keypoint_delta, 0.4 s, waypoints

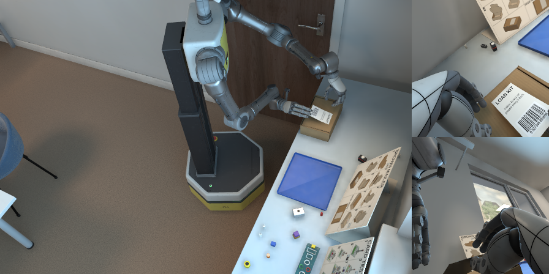R 288 1697 1388, 89 13 -44, -21 -75 -63, 15, tips 16 35 134, 25 65 135, 7 66 136, -11 66 132. L 402 1671 1427, -28 96 5, -72 -24 65, 30, tips 15 -28 134, 25 -74 136, 7 -74 136, -11 -74 132. Base. Camera 2587, -12 79 60, 99 15 0

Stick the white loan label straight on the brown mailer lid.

R507500498500497497502504502t500499500i500500500r500500500 L499500499504502498497499504t500500500i500499500m500500500r500500500 B500500500
